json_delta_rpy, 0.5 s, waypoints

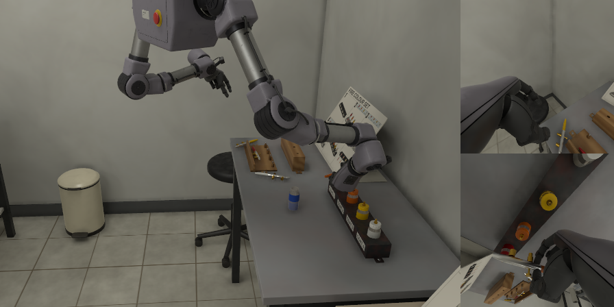R 387 -379 150, 41 89 -19, -26 -9 -96, 1, tips 15 34 108, 22 54 110, 5 45 63, -12 43 56, -28 40 51. L 388 301 253, 36 -30 -88, -64 -77 0, 28, tips 15 -17 125, 23 -76 126, 5 -43 74, -11 -40 66, -27 -38 59. Base. Camera -663 -1271 826, 51 75 -42, 83 -56 1

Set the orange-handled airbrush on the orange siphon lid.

{"right": {"position": {"x": -2.2, "y": 3.3, "z": -17.6}, "rotation": {"roll": 12.8, "pitch": 1.9, "yaw": -6.2}, "grip": 0.00, "thumb": {"thumb_x": 1.5, "thumb_y": 7.1, "thumb_z": -3.7}, "index": {"index_x": -0.9, "index_y": -6.9, "index_z": -4.1}, "middle": {"middle_x": 0.0, "middle_y": -0.9, "middle_z": -0.1}, "ring": {"ring_x": 0.2, "ring_y": -0.9, "ring_z": 0.0}, "little": {"little_x": 0.4, "little_y": -0.8, "little_z": -0.1}}, "left": {"position": {"x": 0.0, "y": 0.0, "z": -0.4}, "rotation": {"roll": 0.3, "pitch": 0.1, "yaw": -0.3}, "grip": 0.30, "thumb": {"thumb_x": -0.1, "thumb_y": -0.1, "thumb_z": 0.0}, "index": {"index_x": 0.2, "index_y": -0.4, "index_z": 0.0}, "middle": {"middle_x": 0.0, "middle_y": -0.8, "middle_z": -1.3}, "ring": {"ring_x": -0.1, "ring_y": -0.4, "ring_z": -0.1}, "little": {"little_x": -0.1, "little_y": 0.0, "little_z": 0.1}}, "base": {"forward": 0.3, "left": 0.5, "turn_left": 0.0}}
